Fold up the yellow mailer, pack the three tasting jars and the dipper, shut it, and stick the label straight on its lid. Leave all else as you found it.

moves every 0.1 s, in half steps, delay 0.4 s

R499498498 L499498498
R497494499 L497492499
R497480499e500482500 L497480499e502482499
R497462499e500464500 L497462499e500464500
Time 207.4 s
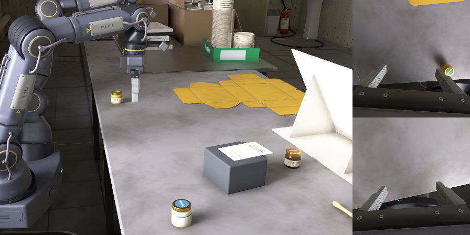C520 R470600574500600500507500400110e409548525 L456592687500600500507500400110e383549662

R499448498e500454500 L499448498e503454501
R499448498e501456502 L499446498e503456501
R497454499e501458502 L499454498e502458499
R497464499e500458500 L499464498e498458501
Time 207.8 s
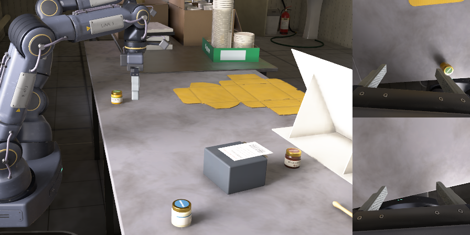C520 R470596575500600500507500400110e409545525 L455588687500600500507500400110e383546662

Re501470497 L496480497e497470499
L497494499
R499500498
L499498498
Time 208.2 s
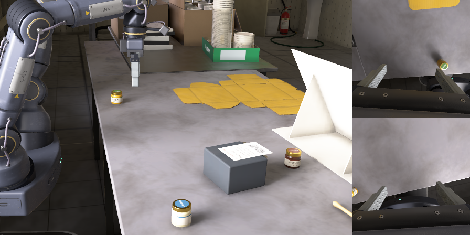C520 R470586575500600500507500400110e409536525 L456578687500600500507500400110e383536662

hold
hold
B504506504
B511518512
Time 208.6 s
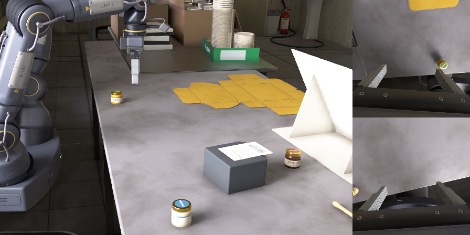C520 R470586575500600500507500400110e410534525 L456577687500600500507500400110e383535662

B519532521
B525543528
B528549533
B529552535
B528549533
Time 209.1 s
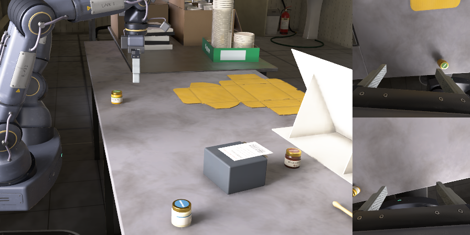C520 R471586578500600500508500400110e412534529 L455577690500600500508500400110e384535665

B525543529
B520534523
R497498495 B512521514
hold
